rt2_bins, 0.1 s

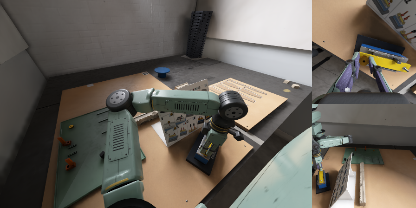R 330 -368 129, 1 -1 -100, 60 -80 1, 24. Base. Camera 229 -44 576, 67 -41 -62, -52 -86 0

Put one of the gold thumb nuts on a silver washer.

0 128 128 128 128 128 84 227 128 128 128
